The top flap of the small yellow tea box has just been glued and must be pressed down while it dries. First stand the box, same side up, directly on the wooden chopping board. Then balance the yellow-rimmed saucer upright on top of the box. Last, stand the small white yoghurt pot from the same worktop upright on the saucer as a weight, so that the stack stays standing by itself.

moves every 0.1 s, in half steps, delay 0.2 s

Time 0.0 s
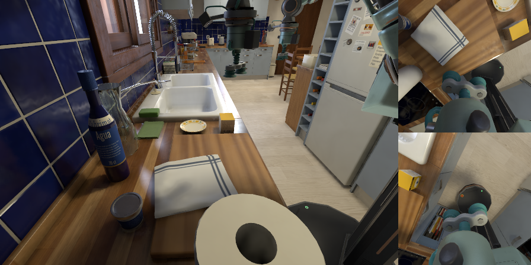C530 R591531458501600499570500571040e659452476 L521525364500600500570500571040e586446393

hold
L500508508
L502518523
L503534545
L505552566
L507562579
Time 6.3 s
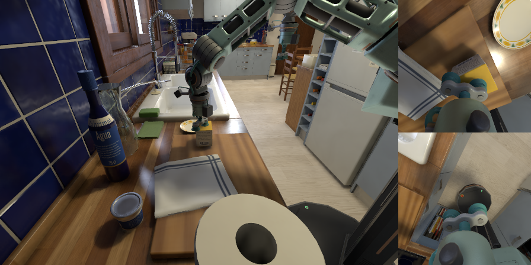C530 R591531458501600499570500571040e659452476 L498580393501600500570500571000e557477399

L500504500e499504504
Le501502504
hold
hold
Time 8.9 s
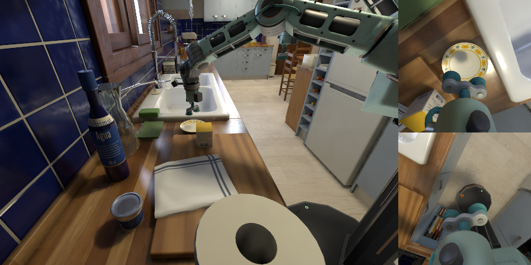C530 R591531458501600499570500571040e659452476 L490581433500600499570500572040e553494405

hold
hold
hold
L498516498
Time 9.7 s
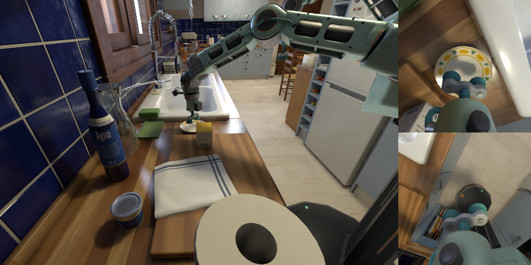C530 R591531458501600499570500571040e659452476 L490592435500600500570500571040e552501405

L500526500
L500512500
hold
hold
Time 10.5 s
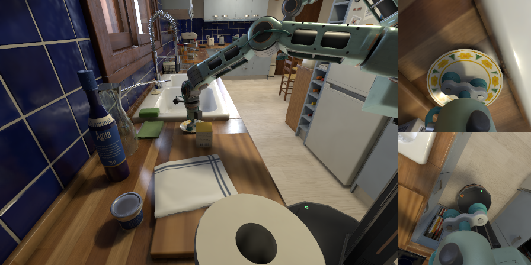C530 R591531458501600499570500571040e659452476 L490602434499600500570501571040e551507405

hold
hold
L500498500
L500490500
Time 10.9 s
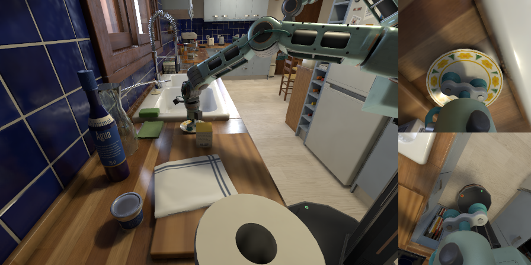C530 R591531458501600499570500571040e659452476 L490602434499600500570500571000e551507405

L500476500
L500456498
L502442498
L503446496
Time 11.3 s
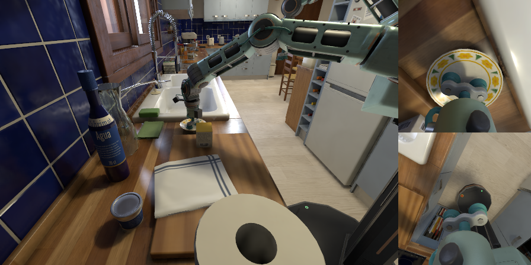C530 R591531458501600499570500571040e659452476 L490598434499600500570501571000e551505405

L501460496
L500478498
hold
hold
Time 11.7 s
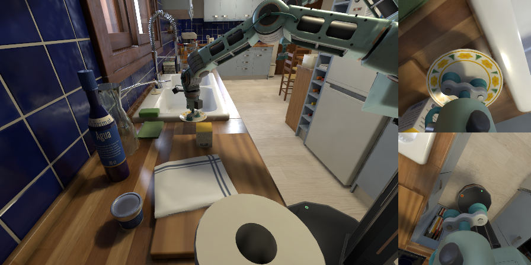C530 R591531458501600499570500571040e659452476 L490588433499600500570501571000e553497405

hold
L500482500
L500462498
L504440491
L509424477
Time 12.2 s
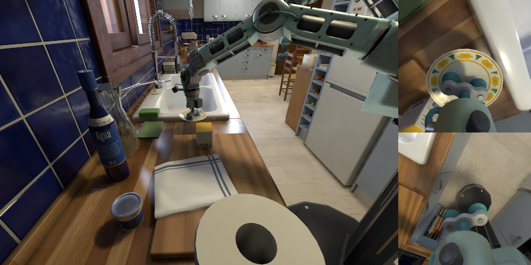C530 R591531458501600499570500571040e659452476 L490587433499600500570500572000e553495405

L516430450e524436493
L523450425
L526478411
L529500406
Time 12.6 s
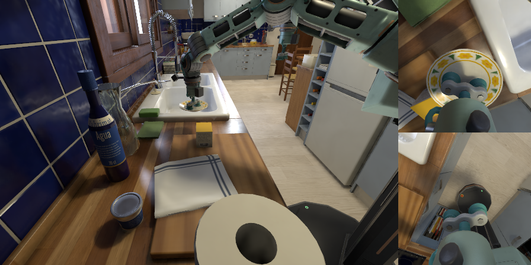C530 R591531458501600499570500571040e659452476 L492573428499600500570501571000e557483403

L529514404
L526518409
L520526429
L513532454
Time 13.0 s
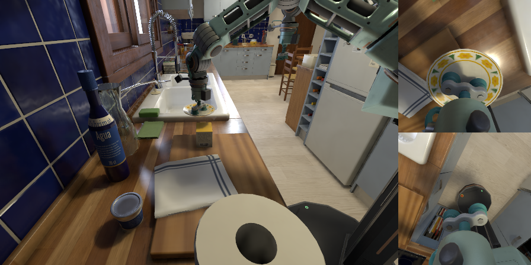C530 R591531458501600499570500571040e659452476 L498571407499600501570500571000e562474402

L507532477
L502526492
L500514500
hold
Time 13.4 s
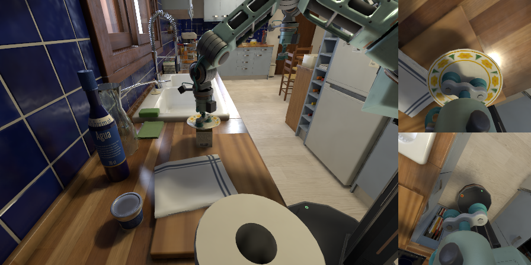C530 R591531458501600499570500571040e659452476 L501578396500600500570500571000e560475401

hold
hold
L500504500500500500530
hold
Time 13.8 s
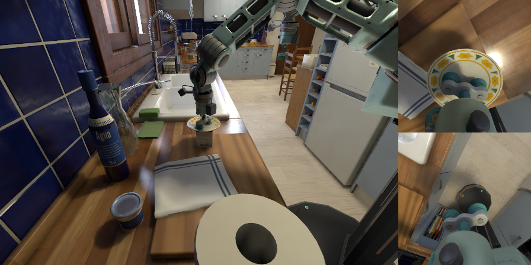C530 R591531458501600499570500571040e659452476 L501579396499600500570500572000e560476401

hold
hold
hold
hold
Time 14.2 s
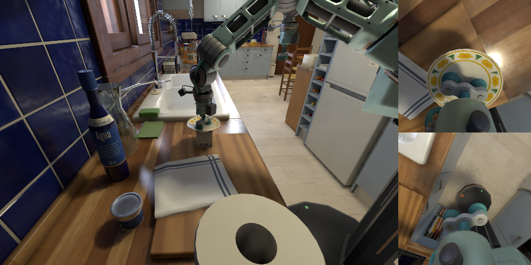C530 R591531458501600499570500571040e659452476 L501579396499600500570500572040e560476401

L500498502
L500488502
L498474498
L491456486
L482444470
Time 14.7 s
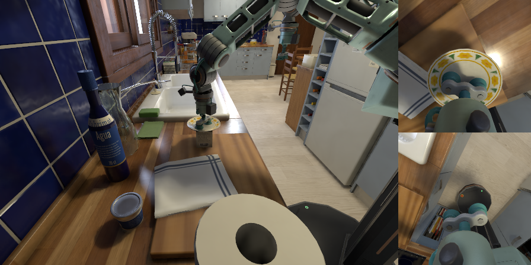C530 R591531458501600499570500571040e659452476 L501579396499600500570500572040e560475401

L468454445
L456472422
L448490412
L446504412
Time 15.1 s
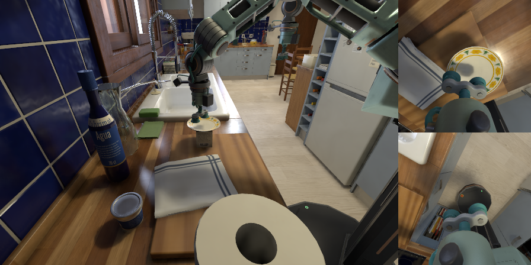C530 R591531458501600499570500571040e659452476 L498569391499600500570501571040e560470395

L448512412
L450512413
L450514413
L448514412
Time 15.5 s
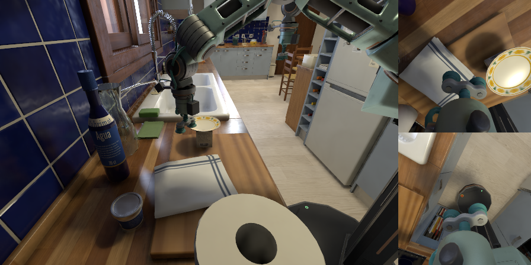C530 R591531458501600499570500571040e659452476 L486568370500600500570500572040e550474382

L448516412
L448516412
L448516414
L450516415
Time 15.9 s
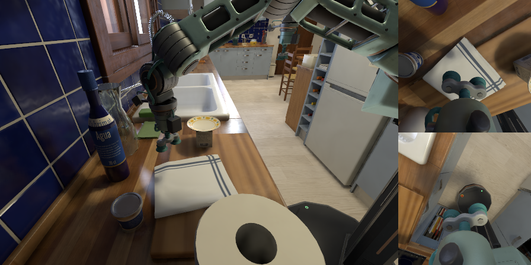C530 R591531458500600499570500571040e659452476 L474571350500600500570500572040e541483365

L451514417
L454514424
L465510440
L476506458
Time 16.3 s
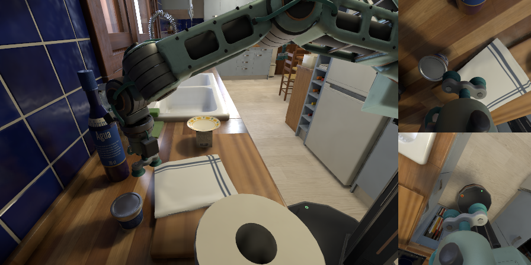C530 R591531458500600499570500571040e659452476 L463575332501600500570500571040e536497344

L487502481
hold
hold
hold
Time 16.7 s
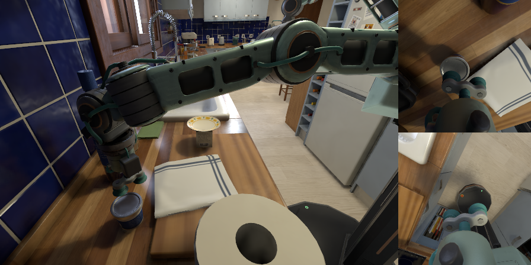C530 R591531457501600500570500571040e659452476 L458576322501600500570500572040e536511334

L502514498
L503530495
L503540495
L503544496
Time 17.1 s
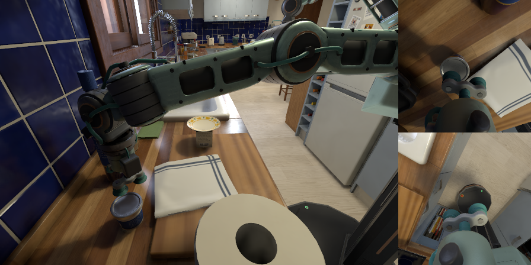C530 R591531458501600499570500571040e659452476 L458578322500600500570500571040e536511334

L502536498
L500524498
L500512500
hold
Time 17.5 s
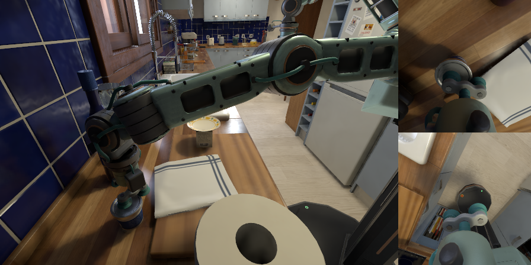C530 R591531458501600499570500571040e659452476 L458586321500600499570500572040e536516334

hold
L500500500502500500460
hold
L500502500500500500500
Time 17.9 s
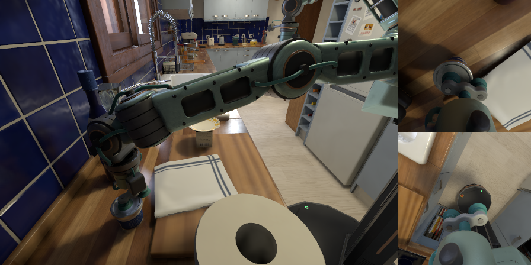C530 R591531458501600499570500571040e659452476 L458588321500600500570500571040e536517334

hold
hold
hold
L502500500
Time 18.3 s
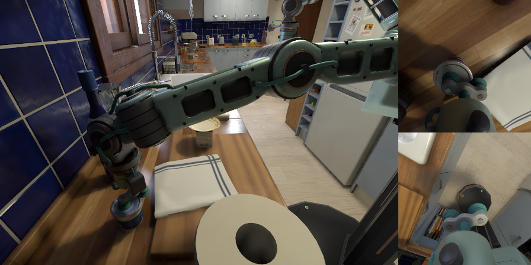C530 R591531458501600499570500571040e659452476 L458588321499600499570501571000e536517334

L502488500
L504474503
L509454508
L512440513e502454502
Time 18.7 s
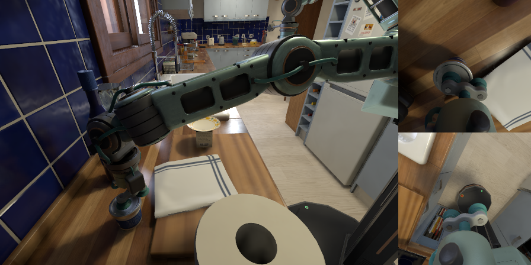C530 R591531458501600499570500571040e659452476 L458586321499600499570502571000e536516334

L515444517e504460503
L515462517e502464509
L510482510e501480504
hold
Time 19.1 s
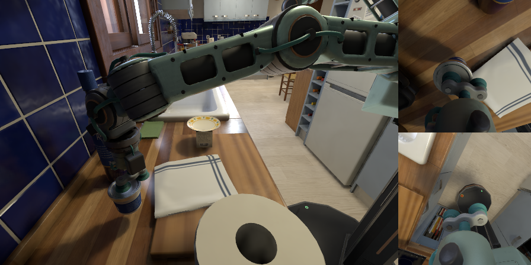C530 R591531458501600499570500571040e659452476 L459576323498600499570502571000e536507336

L504500499505500495500
hold
hold
hold
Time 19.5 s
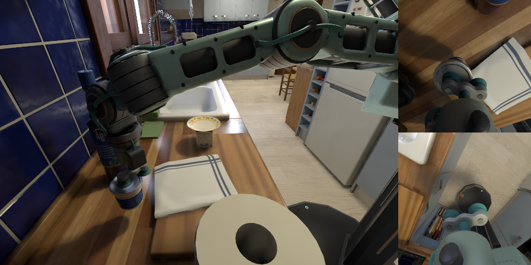C530 R591531458501600499570500571040e659452476 L460574324499600500570501572000e536504337

hold
L505498503
L507498504
hold
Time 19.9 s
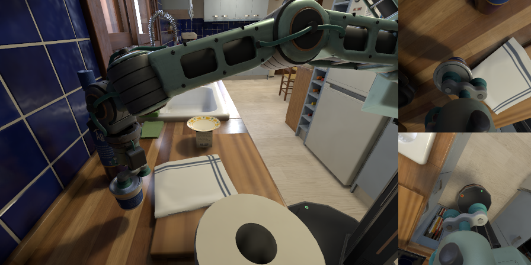C530 R591531458501600499570500571040e659452476 L460574324499600500570501571000e536504337

hold
hold
L511494515
L520488531
L532478553
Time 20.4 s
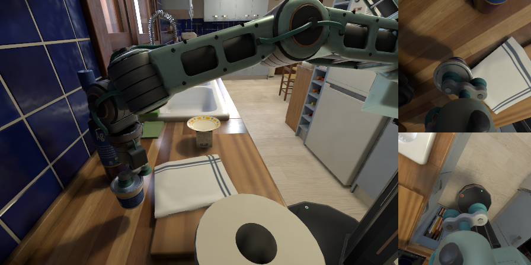C530 R591531458501600499570500571040e659452476 L460574325499600500570501571000e536503337

L543472570503500495500
L550466579
L553466582
L553466582
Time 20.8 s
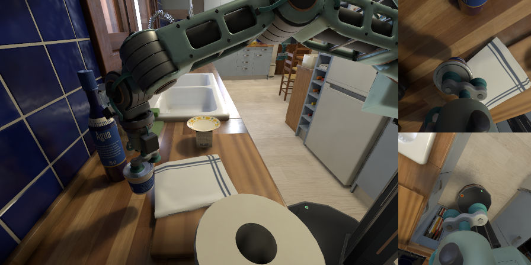C530 R591531458501600499570500571040e659452475 L466570335499600500570501572000e538491350

L553466582
L551466583
L551466583
L551466583
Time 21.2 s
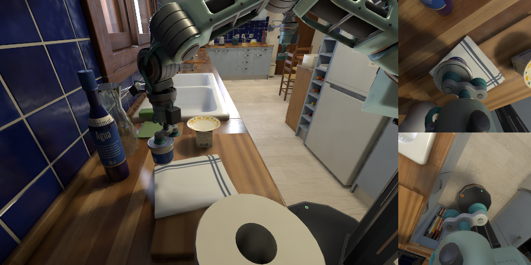C530 R591531458501600499570500571040e659452475 L477562352499600500570501572000e545477369

L551468583
L551468583
L551470583e551476559
L550476585e550482557
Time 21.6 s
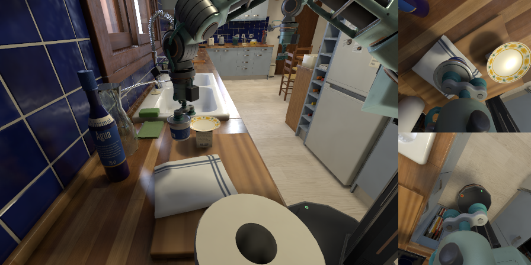C530 R591531458501600499570500571040e659452475 L488555371499600500570501572000e555467384

L550490585e548480544
L548512579e541490539
L541534569e527506538
L526548544e509518528
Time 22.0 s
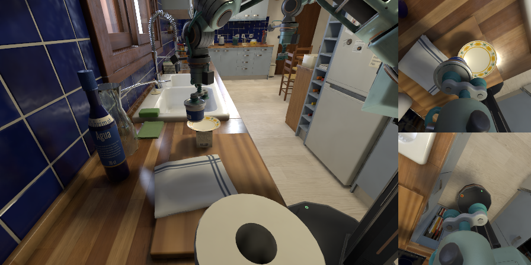C530 R591531458501600499570500571040e659452476 L499550389499600500570501572000e567463397

L511552518e495522515
L503542507e489518506
L500528500e490510500
L500512498503500496500e495504497
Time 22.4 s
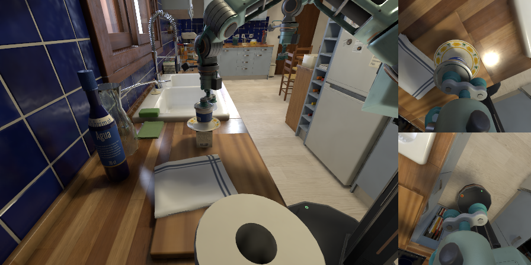C530 R591531458501600499570500571040e659452476 L506558400499600500570501572000e570467405

Le497498493
Le497496493
Le497496493
Le497496493
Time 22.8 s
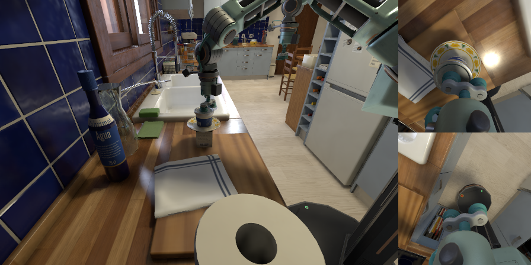C530 R591531458501600499570500571040e659452476 L506563400499600500570501572000e569469406

L500502500e497496493
L500500500500500500530
hold
hold
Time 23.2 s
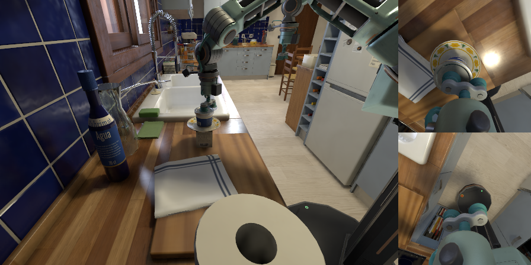C530 R591531458501600499570500571040e659452476 L506563400499600500570501572000e569469406

hold
hold
hold
L500498500
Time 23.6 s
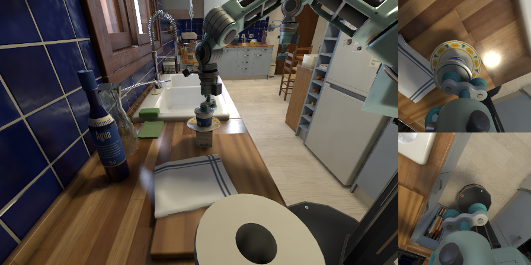C530 R591531458501600499570500571040e659452476 L506563400499600499570501572040e569469406

L500490502
L502476500
L507456497
L516440493
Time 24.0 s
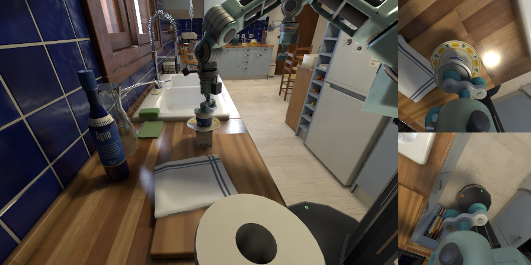C530 R591531458501600499570500571040e659452476 L505561400500600500570500572040e569468406

L538436485
L560440477
L573456474
L573474474
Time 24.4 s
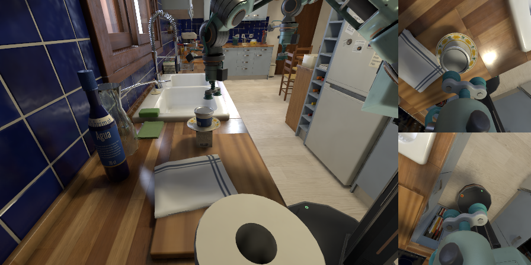C530 R591531458501600499570500571040e659452476 L509551398499600500570500572040e576460404

L557486479e546486515
L538494485
L518498491
L507500497
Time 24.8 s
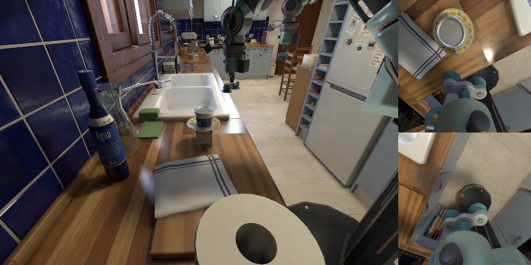C530 R591531458501600499570500571040e659452476 L525543392499600500570501572040e589454406

hold
hold
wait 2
L498500500
L496500497
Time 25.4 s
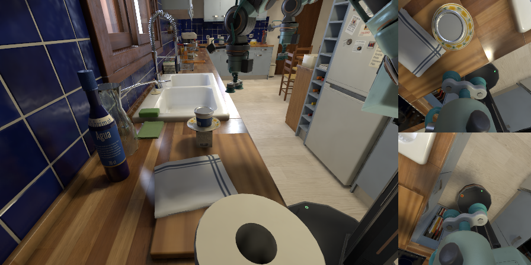C530 R591531458501600499570500571040e659452476 L527543392499600500570500572040e591453407

hold
hold
L500500500
hold
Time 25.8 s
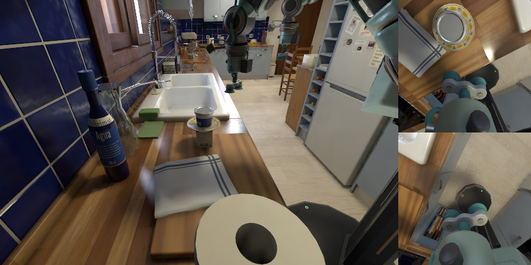C530 R591531458501600499570500571040e659452476 L526543391500600500570500572040e590453407

hold
hold
hold
hold
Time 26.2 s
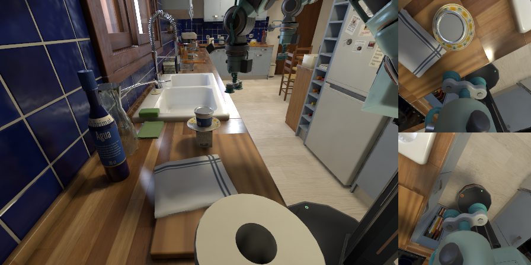C530 R591531458501600499570500571040e659452476 L526543391500600500570500572040e590453407

hold
hold
hold
hold
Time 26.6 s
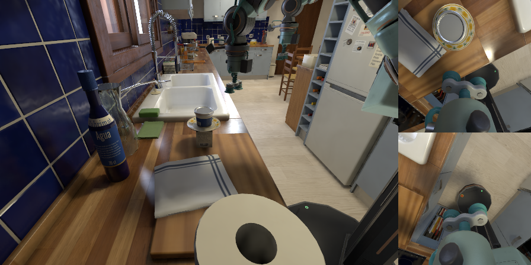C530 R591531458501600499570500571040e659452476 L526543391500600500570500572040e590453407

done
